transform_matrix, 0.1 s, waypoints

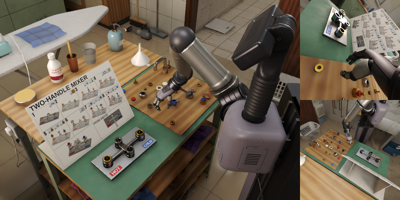R 331 -346 78, 0 0 -100, 95 32 0, 30, tips 13 18 104, 20 61 105, 5 61 105, -9 34 55. Base. Camera 302 625 1000, 7 -74 -67, -100 -9 -1
matrix: -0.321 0.947 0.002 0.331 0.947 0.321 0.000 -0.346 0.000 0.002 -1.000 0.078; gripper: 0.030; thumb: 0.013 0.018 0.104; index: 0.020 0.061 0.105; middle: 0.005 0.061 0.105; ring: -0.009 0.034 0.055
base: 0.000 0.000 0.000

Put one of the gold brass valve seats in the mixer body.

matrix: -0.503 0.864 0.001 0.303 0.864 0.503 0.002 -0.324 0.001 0.002 -1.000 0.077; thumb: 0.012 0.018 0.104
